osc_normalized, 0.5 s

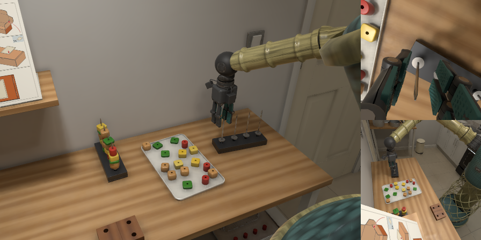R 842 -406 133, 0 0 -100, 0 -100 0, 38. Base. Camera 30 260 814, 72 -42 -55, -50 -86 1

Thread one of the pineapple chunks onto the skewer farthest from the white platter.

[-0.014, 0.078, 0.318, -0.006, -0.072, -0.027, 0.32, 0.000, 0.000, 0.000]
